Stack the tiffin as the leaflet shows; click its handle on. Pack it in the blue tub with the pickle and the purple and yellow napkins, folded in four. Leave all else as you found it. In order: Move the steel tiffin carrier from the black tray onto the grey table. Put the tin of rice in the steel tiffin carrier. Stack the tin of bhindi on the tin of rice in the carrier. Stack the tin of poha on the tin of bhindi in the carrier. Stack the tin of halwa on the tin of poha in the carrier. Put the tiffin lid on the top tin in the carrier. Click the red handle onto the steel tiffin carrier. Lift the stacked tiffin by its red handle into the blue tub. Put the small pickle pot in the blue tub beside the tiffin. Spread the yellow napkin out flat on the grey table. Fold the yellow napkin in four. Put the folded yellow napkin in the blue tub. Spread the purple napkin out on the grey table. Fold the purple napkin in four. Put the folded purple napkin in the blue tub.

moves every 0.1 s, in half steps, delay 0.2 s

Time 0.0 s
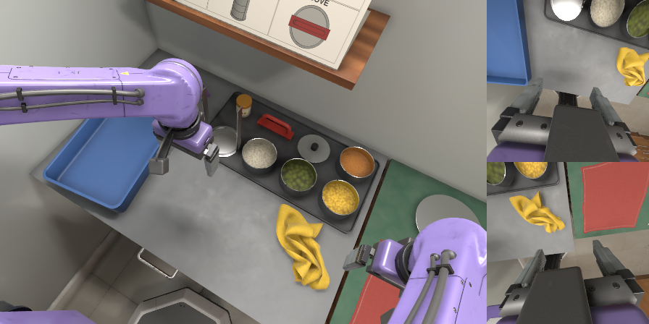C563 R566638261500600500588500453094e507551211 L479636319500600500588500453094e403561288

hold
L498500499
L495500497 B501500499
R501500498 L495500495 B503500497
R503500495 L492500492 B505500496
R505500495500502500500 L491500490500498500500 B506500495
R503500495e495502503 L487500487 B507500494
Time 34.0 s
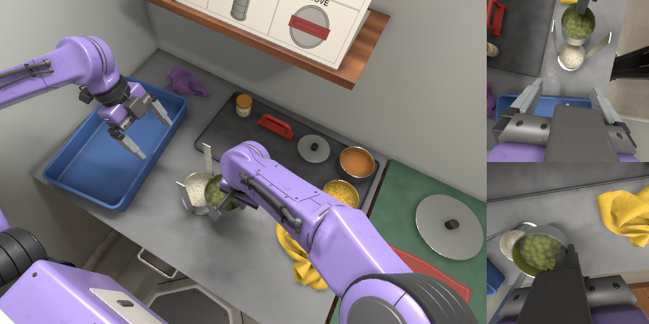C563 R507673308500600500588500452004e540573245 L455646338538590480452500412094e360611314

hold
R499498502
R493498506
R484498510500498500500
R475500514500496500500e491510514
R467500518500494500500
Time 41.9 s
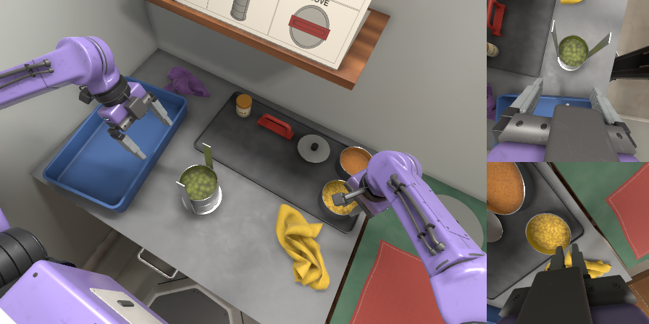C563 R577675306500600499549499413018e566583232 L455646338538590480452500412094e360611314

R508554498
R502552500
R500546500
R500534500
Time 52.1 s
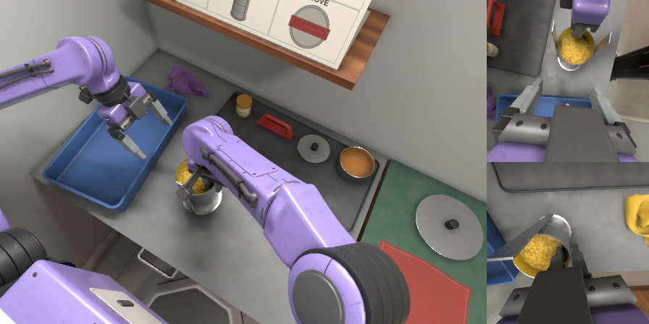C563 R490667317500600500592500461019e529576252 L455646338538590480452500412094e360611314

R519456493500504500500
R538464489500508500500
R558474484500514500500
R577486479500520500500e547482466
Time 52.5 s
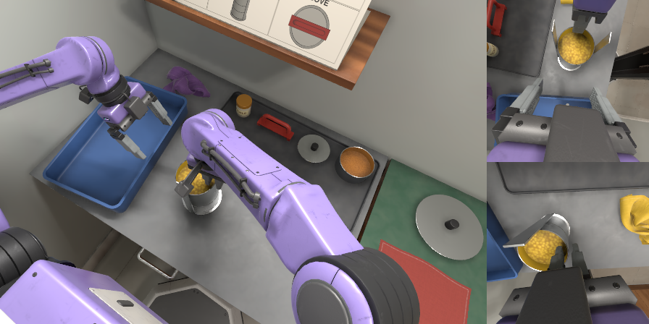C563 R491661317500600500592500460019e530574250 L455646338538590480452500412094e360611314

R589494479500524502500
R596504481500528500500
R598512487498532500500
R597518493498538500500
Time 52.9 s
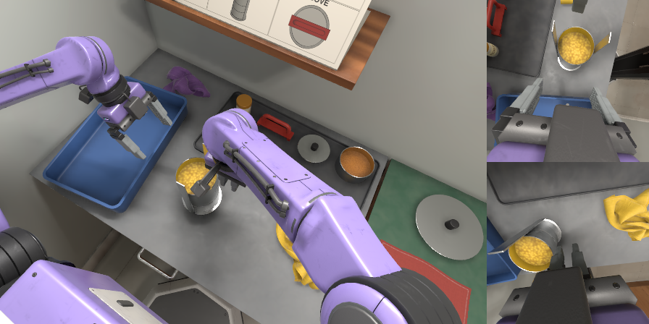C563 R502657314500600501587500451019e536570244 L455646338538590480452500412094e360611314

R595520500498540500500
R595522502500542500500e530508489
R595522502500542500500e531510491
R595524502500542498500e529512493
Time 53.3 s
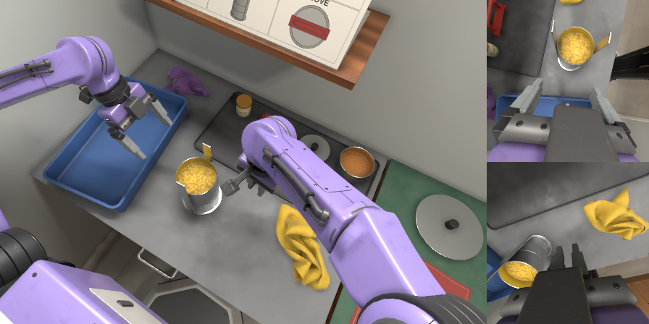C563 R518660313499600500576501435019e542570241 L455646338538590480452500412094e360611314

R595524502500542498500
R593524502500540498500
R594522504500540500500
R593522502500540500500
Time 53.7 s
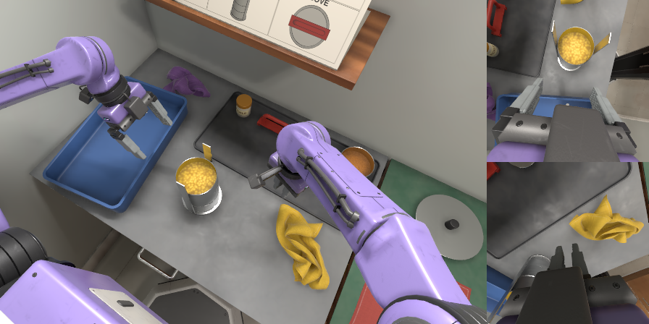C563 R534664313499600500558500419019e547572239 L455646338538590480452500412094e360611314

R596522504500542500500
R594522504500542500500
R593524509502542500500
R589524518501542498500e522536515
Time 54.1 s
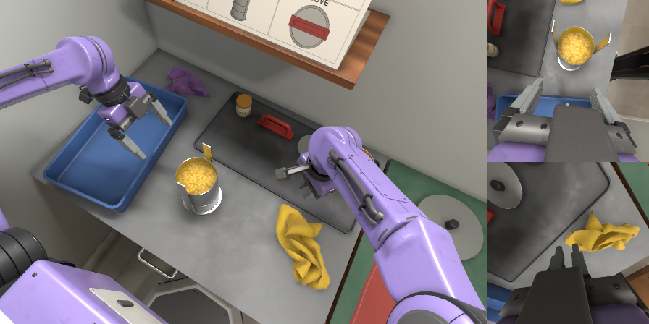C563 R549668314499600500538500407019e551574239 L455646338538590480452500412094e360611314

R587526527500542498500
R583526538500542498500
R581528545500540500500
R578528551502540500500
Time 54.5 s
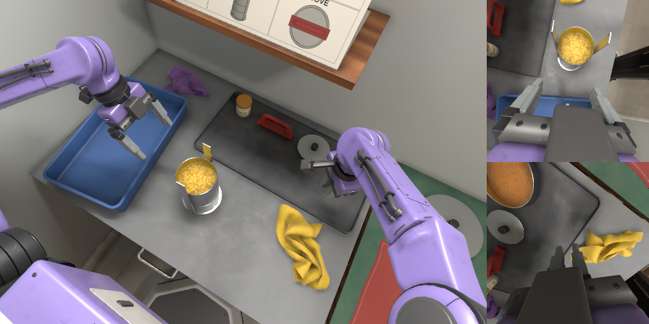C563 R564671317499600500514500401019e555580242 L455646338538590480452500412094e360611314

R578528551502540500500
R576530552502540500500
R571530547500536498500
R557532540500530498500
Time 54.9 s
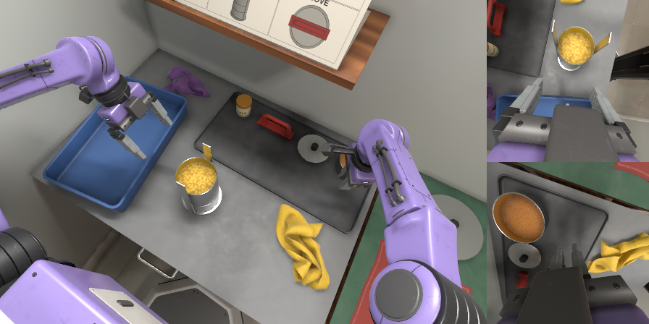C563 R577676324499600500491500400019e556592249 L455646338538590480452500412094e360611314

R542530531500522498500
R523526519502514500500
R511520510
R505512503
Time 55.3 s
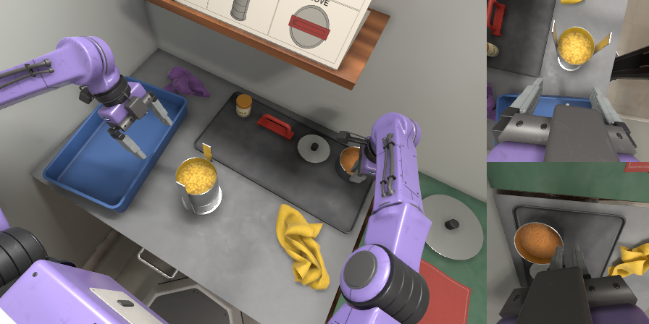C563 R588681331499600499472499404019e554611256 L456646338538590480452500412094e360611314

hold
hold
hold
R500504500
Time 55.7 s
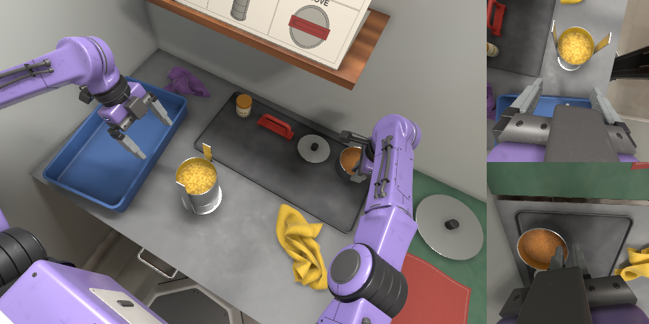C563 R589684332499600500469500405019e552617258 L455646338538590480452500412094e360611314

R500508500
R500514502
R500520502
R500524502500502498500
R500528500e485550506
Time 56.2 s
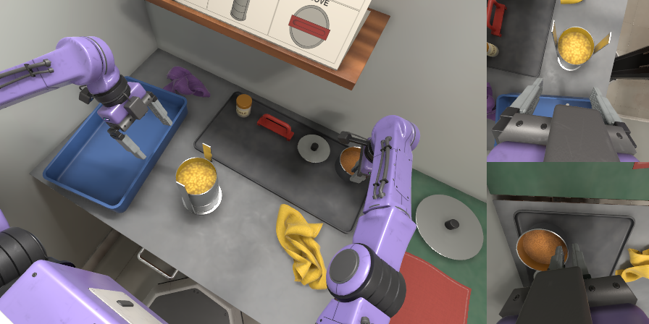C563 R589685332499600500469500405019e552618258 L455646338538590480452500412094e360611314

R500522500e489538505
R500516498e498520500
R500508498e506494501
Re506492499
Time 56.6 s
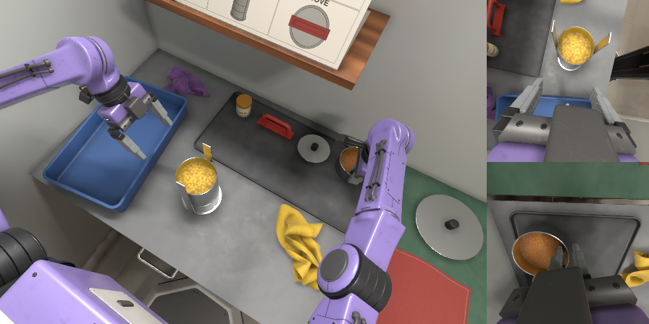C563 R589689333500600500469500405019e550625259 L455646338538590480452500412094e360611314

hold
hold
hold
hold
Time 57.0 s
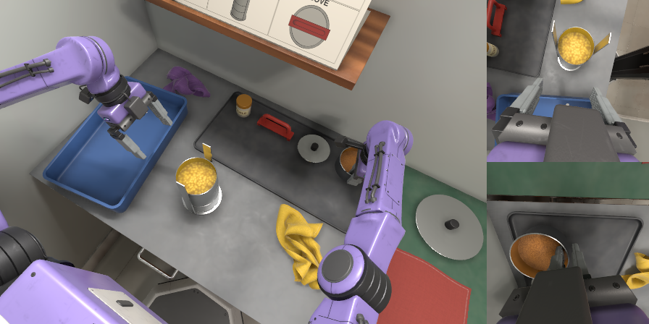C563 R589690333500600500468500405019e551624259 L455646338538590480452500412094e360610314

R500500500500500500482e493512504
hold
hold
hold
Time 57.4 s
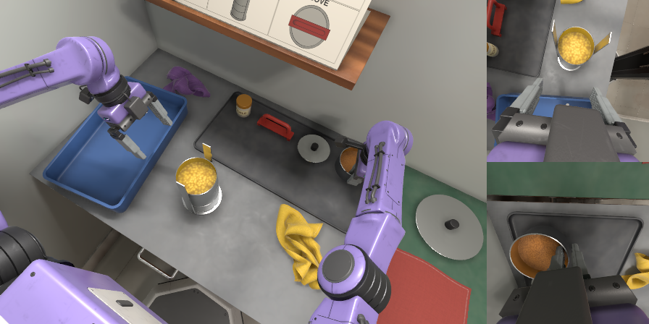C563 R589690333500600500468500405004e550625259 L455646338538590480452500412094e360610314

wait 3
R500496500
R500488500
R500476500e516470496
R500464500e524448490
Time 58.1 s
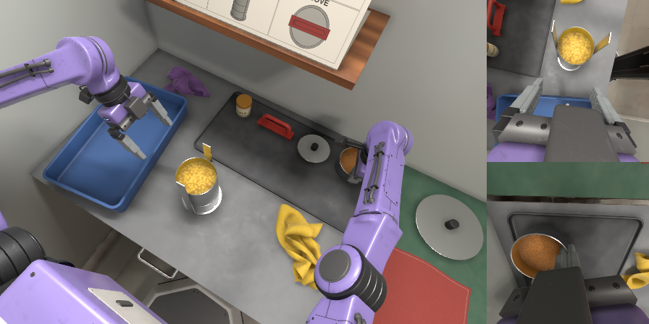C563 R589690333500600500468500405004e550626259 L455646338538590480452500412094e360610314

R495456495500498500500e530428480
R489450490502494500500e534412478
R479452482500488500500e532404470
R469458474500480500500
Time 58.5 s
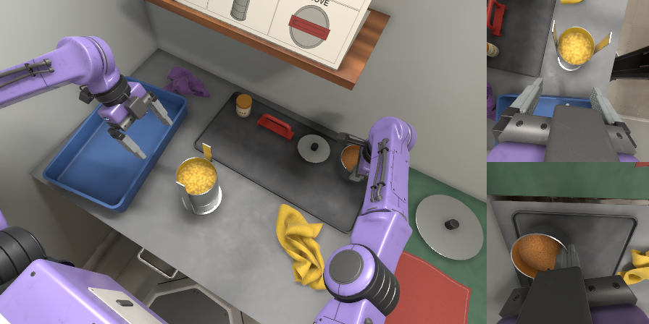C563 R589686332500600499469500405004e553619258 L456646338538590480452500412094e360610314

R457464467500474502500
R449470461500470502500
R444472456500466502500
R442472456500466500500
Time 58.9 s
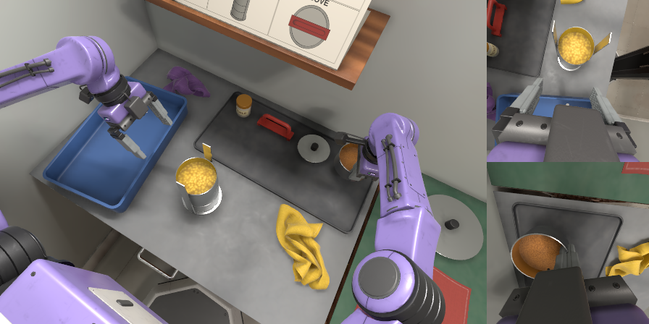C563 R585679329501600500478500402004e558603252 L455646338538590480452500412094e360610314

R442474456500464500500
R442474456500464500500e512446456
R442474456500464502500
R442474456500466502500
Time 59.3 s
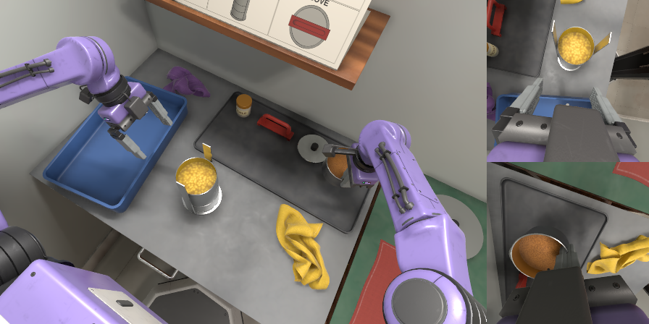C563 R576674322501600500497500400003e560590245 L455646338538590480452500412094e360610314

R443474458500466502500
R442474463500466500500
R441472467498464500500
R440472471498464500500
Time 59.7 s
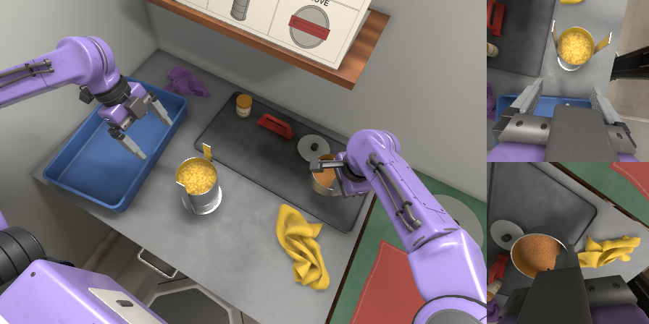C563 R566671315500600501517501401003e562582237 L456646338538590480452500412094e360610314

R437470478498464500500e497478480
R436470482500466500500
R435470487500466500500
R435470487500466500500
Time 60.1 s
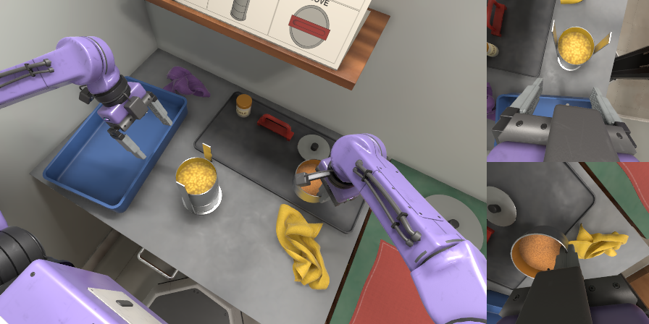C563 R556666309500600500537500407003e561577233 L455646338538590480452500412094e360610314

R435470487500464502500
R435470487500464502500
R435468487500464502500
R435468487500466500500e490488494
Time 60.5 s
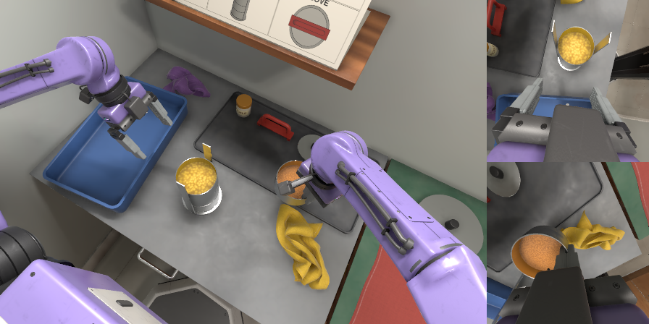C563 R546661307500600500555500416003e559573231 L455646338538590480452500412094e360610314

R433470485500466500500
R435470487500466500500
R435472487500466500500
R434474491500468500500
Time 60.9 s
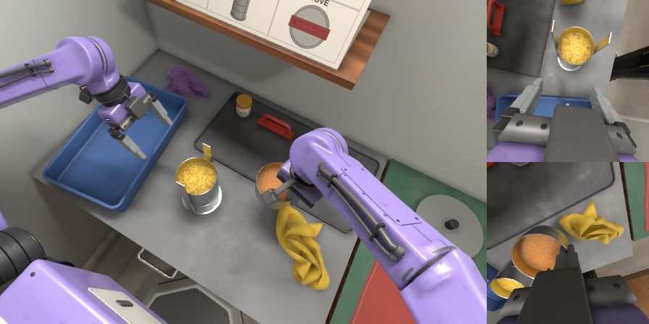C563 R535656305500600500570500429003e557571230 L455646338538590480452500412094e360610314

R434478497500472502500
R433484504500478502500
R433490512500484502500e475502526
R432496518500488500500e471504534
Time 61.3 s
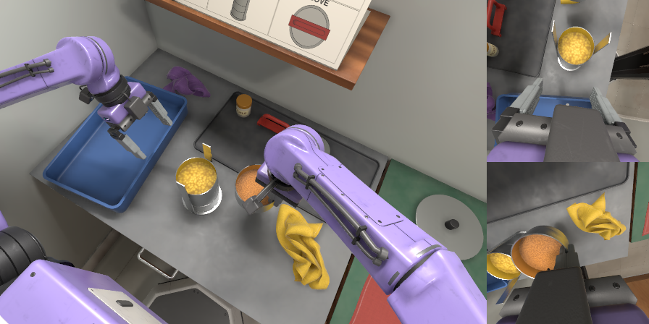C563 R525653303501600500581499442003e554569231 L455646338538590480452500412094e360610314

R437500519500490500500
R443500520500492500500
R458500514500494502500
R471500509
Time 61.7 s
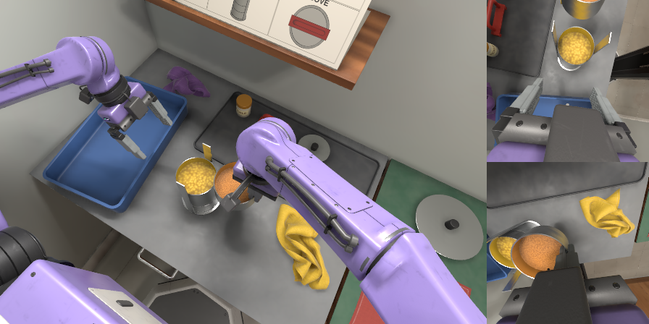C563 R513651306501600500587499451003e550569235 L455646338538590480452500412094e360610314

hold
R492500502
R498498500
hold
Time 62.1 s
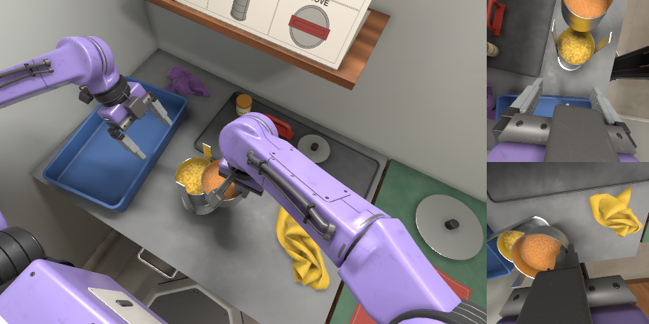C563 R507651308500600500588500453003e546569239 L455646338538590480452500412094e360610314

hold
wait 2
R496498501
R491498504500498500500
R482500510500496500500
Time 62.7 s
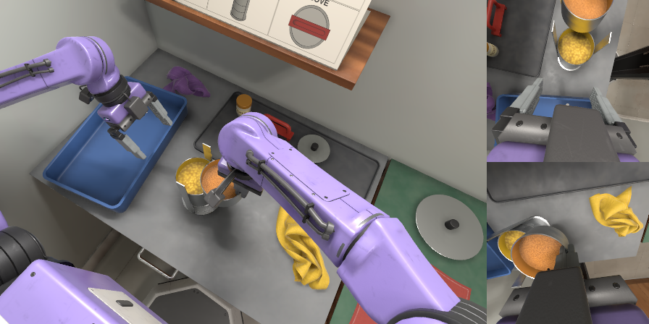C563 R507651308500600500588500453003e546569239 L455646338538590480452500412094e360610314

R475500514
R467500518502494501500
R462500521502494501500
R458500522502494501500e477512526
